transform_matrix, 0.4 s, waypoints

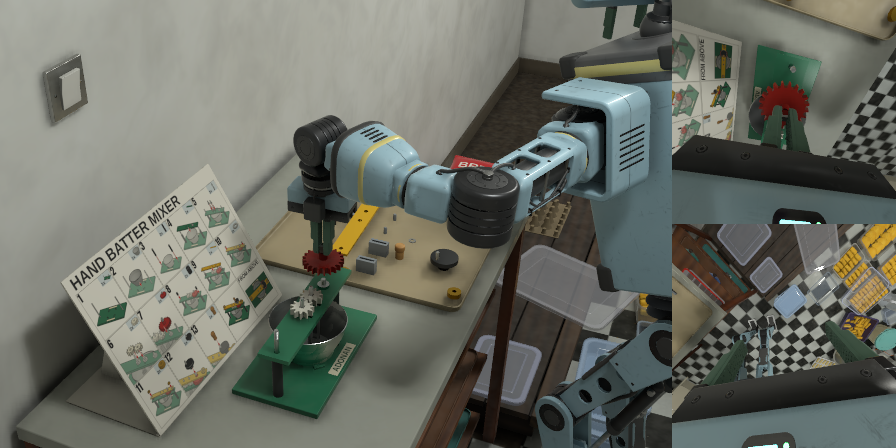R 383 -347 346, 0 0 -100, 0 -100 0, 110. L 288 633 195, 0 -1 -100, -88 -47 0, 8. Base. Camera -730 1453 1067, 65 -54 -53, -64 -77 1
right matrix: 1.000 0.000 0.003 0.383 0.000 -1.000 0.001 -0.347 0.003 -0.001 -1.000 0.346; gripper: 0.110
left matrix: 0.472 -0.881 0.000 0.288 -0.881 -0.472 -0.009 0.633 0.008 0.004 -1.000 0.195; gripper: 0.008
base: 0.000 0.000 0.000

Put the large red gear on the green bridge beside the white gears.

right matrix: 1.000 -0.001 0.000 0.383 -0.001 -1.000 0.000 -0.347 0.000 0.000 -1.000 0.345
left matrix: 0.472 -0.882 -0.003 0.288 -0.882 -0.472 0.005 0.633 -0.006 0.001 -1.000 0.167; gripper: 0.000
